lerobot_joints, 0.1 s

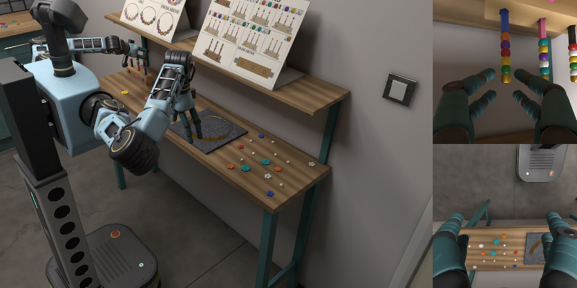R joints 64 111 -28 136 125 -108 -54, 250 -349 1072, 0 0 -100, 0 100 0, 112, tips 19 -66 131, 19 66 131, -19 66 131, -19 -66 131. L joints 69 81 -75 101 -144 42 150, 619 477 967, 84 23 -50, -27 96 0, 25, tips 18 21 131, 19 -21 131, -19 -21 131, -19 21 131. Torso joints 636. Base. Camera -314 -1143 1706, 54 61 -58, 75 -66 1
{"right_j1.pos": 64.3, "right_j2.pos": 110.8, "right_j3.pos": -28.4, "right_j4.pos": 135.9, "right_j5.pos": 124.6, "right_j6.pos": -107.9, "right_j7.pos": -54.2, "right_grip.pos": 100, "right_thumb_x.pos": 18.5, "right_thumb_y.pos": -65.9, "right_thumb_z.pos": 131.1, "right_index_x.pos": 18.6, "right_index_y.pos": 65.7, "right_index_z.pos": 131.2, "right_middle_x.pos": -18.6, "right_middle_y.pos": 65.7, "right_middle_z.pos": 131.2, "right_ring_x.pos": -18.6, "right_ring_y.pos": -65.8, "right_ring_z.pos": 131.2, "left_j1.pos": 69.0, "left_j2.pos": 80.6, "left_j3.pos": -74.9, "left_j4.pos": 100.7, "left_j5.pos": -143.6, "left_j6.pos": 41.6, "left_j7.pos": 150.1, "left_grip.pos": 23, "left_thumb_x.pos": 18.4, "left_thumb_y.pos": 20.5, "left_thumb_z.pos": 131.0, "left_index_x.pos": 18.6, "left_index_y.pos": -20.9, "left_index_z.pos": 131.2, "left_middle_x.pos": -18.6, "left_middle_y.pos": -21.0, "left_middle_z.pos": 130.9, "left_ring_x.pos": -18.6, "left_ring_y.pos": 20.5, "left_ring_z.pos": 131.0, "t1.pos": 636.1, "forward.pos": 0.0, "left.pos": 0.0, "turn_left.pos": 0.0}

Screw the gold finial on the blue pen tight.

{"right_j1.pos": 64.2, "right_j2.pos": 110.7, "right_j3.pos": -28.4, "right_j4.pos": 135.8, "right_j5.pos": 124.5, "right_j6.pos": -107.8, "right_j7.pos": -54.2, "right_grip.pos": 100, "right_thumb_x.pos": 18.5, "right_thumb_y.pos": -65.8, "right_thumb_z.pos": 131.2, "right_index_x.pos": 18.6, "right_index_y.pos": 65.7, "right_index_z.pos": 131.2, "right_middle_x.pos": -18.6, "right_middle_y.pos": 65.7, "right_middle_z.pos": 131.2, "right_ring_x.pos": -18.6, "right_ring_y.pos": -65.7, "right_ring_z.pos": 131.2, "left_j1.pos": 72.9, "left_j2.pos": 67.4, "left_j3.pos": -77.1, "left_j4.pos": 97.5, "left_j5.pos": -158.0, "left_j6.pos": 72.2, "left_j7.pos": 172.6, "left_grip.pos": 17, "left_thumb_x.pos": 18.4, "left_thumb_y.pos": 15.5, "left_thumb_z.pos": 131.0, "left_index_x.pos": 18.6, "left_index_y.pos": -15.9, "left_index_z.pos": 131.2, "left_middle_x.pos": -18.6, "left_middle_y.pos": -16.0, "left_middle_z.pos": 130.9, "left_ring_x.pos": -18.6, "left_ring_y.pos": 15.5, "left_ring_z.pos": 131.0, "t1.pos": 636.3, "forward.pos": 0.0, "left.pos": 0.2, "turn_left.pos": 0.0}
